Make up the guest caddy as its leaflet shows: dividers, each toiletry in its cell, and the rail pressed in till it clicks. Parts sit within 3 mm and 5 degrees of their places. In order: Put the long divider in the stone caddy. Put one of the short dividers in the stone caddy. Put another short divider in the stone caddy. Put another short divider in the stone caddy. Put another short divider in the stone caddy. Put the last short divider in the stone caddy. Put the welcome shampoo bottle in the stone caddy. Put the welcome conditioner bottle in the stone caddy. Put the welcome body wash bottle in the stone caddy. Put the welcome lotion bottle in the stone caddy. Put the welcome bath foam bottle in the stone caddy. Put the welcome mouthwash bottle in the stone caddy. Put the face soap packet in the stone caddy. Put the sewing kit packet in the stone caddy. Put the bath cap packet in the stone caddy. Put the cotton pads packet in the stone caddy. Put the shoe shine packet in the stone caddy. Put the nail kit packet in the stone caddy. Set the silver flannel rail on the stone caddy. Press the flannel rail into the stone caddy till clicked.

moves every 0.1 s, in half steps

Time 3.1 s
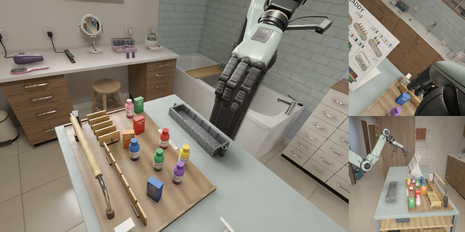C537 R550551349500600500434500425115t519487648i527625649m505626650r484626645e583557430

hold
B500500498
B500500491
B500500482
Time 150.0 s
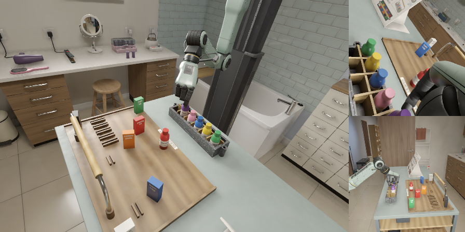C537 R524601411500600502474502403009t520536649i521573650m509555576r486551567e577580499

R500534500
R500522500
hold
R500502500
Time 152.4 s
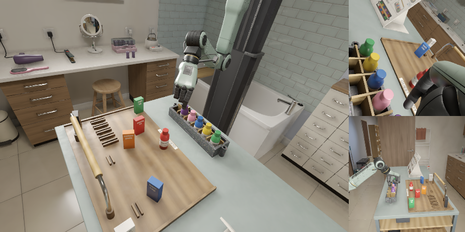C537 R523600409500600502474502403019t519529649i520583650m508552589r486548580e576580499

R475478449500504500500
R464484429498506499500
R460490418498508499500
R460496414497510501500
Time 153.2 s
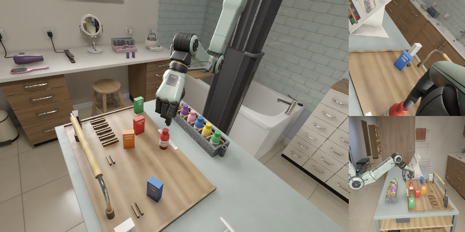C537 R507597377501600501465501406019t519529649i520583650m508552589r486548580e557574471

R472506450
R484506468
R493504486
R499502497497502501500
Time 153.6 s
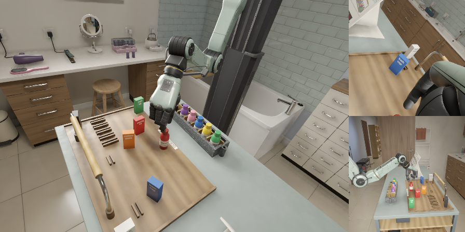C537 R503598369501600501464501407019t519529649i520583650m508552589r486548580e554571465

R499500502
hold
R500504500
R500514500
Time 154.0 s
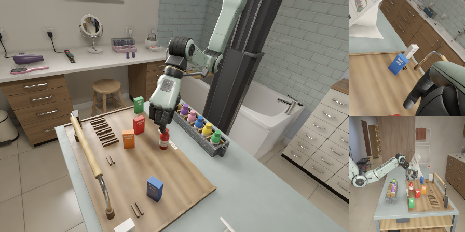C537 R503598369500600500463500407019t519529649i520583650m508552589r486548580e554571466

R500524500
R500528500
R500528500
R500520500
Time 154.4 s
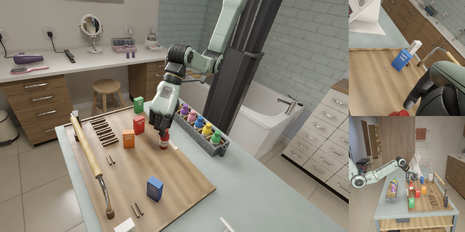C537 R503605369500600500463500407019t519529649i520583650m508552589r486548580e555572467

R500512500
R500504500501500503500
hold
R500500500500500500500
hold
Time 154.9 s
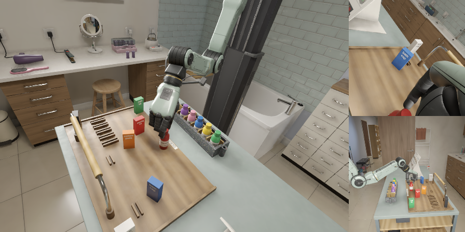C537 R503606369500600500463500407019t519529649i520583650m508552589r486548580e555572467

Rt500502500i500497500
Rt500506500i501494500
hold
Rt500505500i501494500
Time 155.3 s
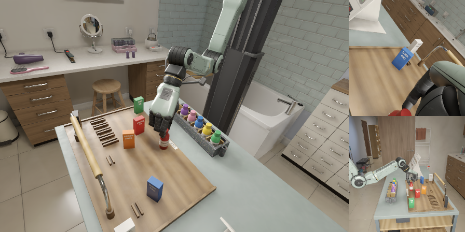C537 R503606369500600500463500407011t520534649i521577650m508552589r486548580e555572467

Rt500504500i500494500
Rt500504500i500494500
Rt500502499i500498499
Rt500506498i501495498m500500499r500500498
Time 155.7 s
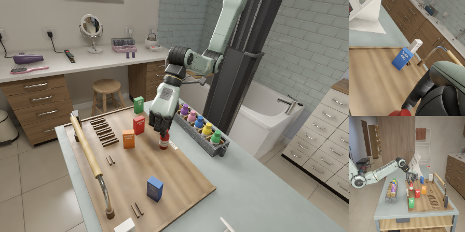C537 R503605369500600500463500407009t520536649i521575650m508552589r486548580e555572467

Rt501510497i502491497m500500496r500500496
Rt501510497i502490497
Rt501510497i501490497m500500496r500500496
Rt501510498m500500496r500500497
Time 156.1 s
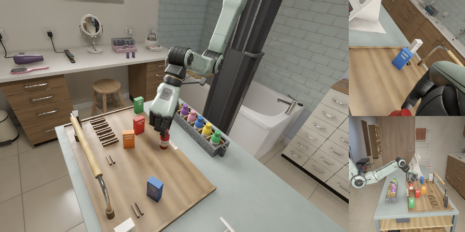C537 R503606369500600500463500407007t519537648i521574650m508553585r486548575e555572467

Rr500500497
Rm500500496r500501497
hold
R500496500m500500496r500501497
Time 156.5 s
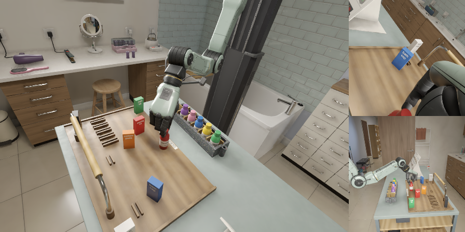C537 R503606369500600500463500407007t519537649i521574650m508553581r486549572e555572467

R501488503
R502478510m500500497r500501497
R507470532500498500500
R513462552500496500500m500501498r500501498
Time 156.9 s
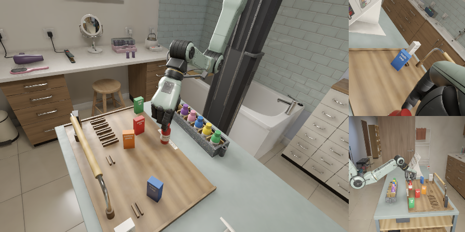C537 R504600373499600500464500407007t519537649i521574650m508553577r486550568e556573469

R518454572500494500500
R521446584500492500500
R522444587501490498500
R521444584501490498500
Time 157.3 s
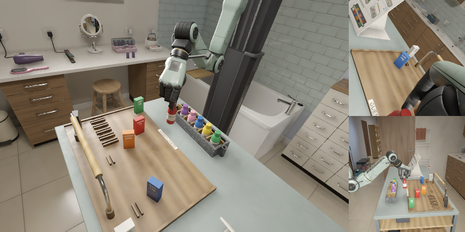C537 R508590389499600498469498405008t519537649i521574650m508554576r486551567e560576478

R523446585
R526452587503496497500
R527468589503496497500
R525488589
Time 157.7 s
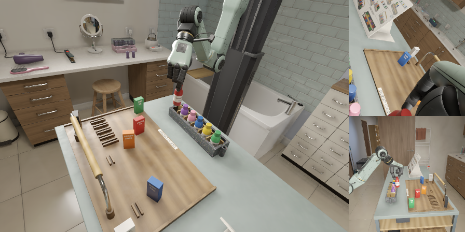C537 R514579411499600498473498404008t519537649i521574650m508554576r486551567e564578487

R521514574503498497500
R515534553
R508544530
R503542512
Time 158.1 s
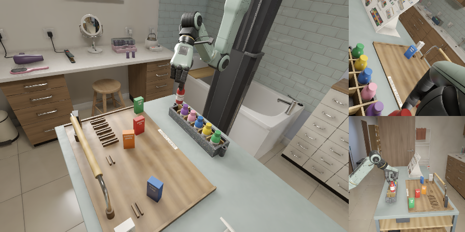C537 R517587421500600499474499403008t519537649i521574650m508554576r486551567e573580496

R500524504
R499506502
hold
hold
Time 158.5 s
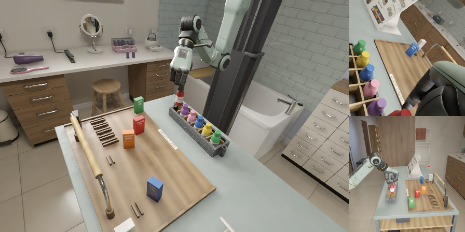C537 R517589422500600500474500403008t519537649i521574650m508554576r486551567e575580498

R498520499503498499500
R499538497
R500544500
R500542500
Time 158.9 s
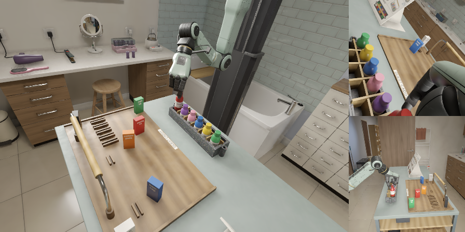C537 R517597421501600501475501403008t519537649i521574650m508554576r486551567e577580499

R502544501
R500544500
R500534500
R500520500
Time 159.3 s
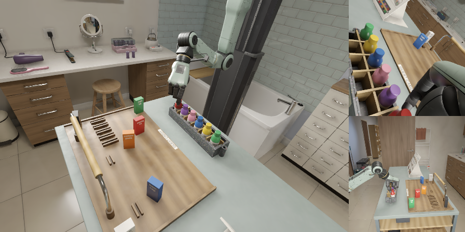C537 R517605421501600501475501403008t519537649i521574650m508554576r486551567e580580502

R500508500
R500504500502500501500
hold
hold
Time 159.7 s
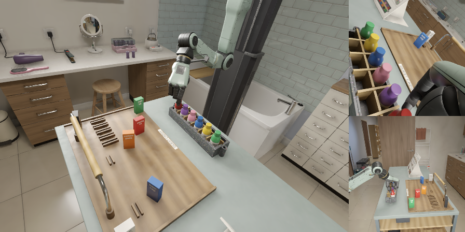C537 R517605421501600501475502403008t519537649i521574650m508554576r486551567e580580503

Rt502507498i501493498r500501500
Rt500503499i500498499
Rt500499500i500501500r500499500
Rr500499500
Rt500499500i500501500
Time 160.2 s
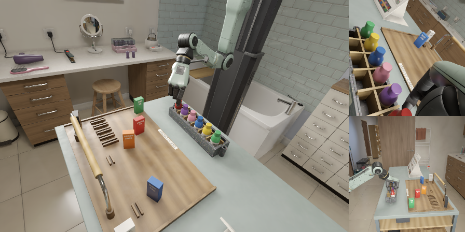C537 R517606421501600502475502403010t519535649i521575650m508554576r486551567e580580503

Rt500499500i500501500
Rt500497500i499503500
Rt500494500i499506500m500499503r500499504
Rt500495500i499506500m500500505r500499506
Rm500497507r500499506
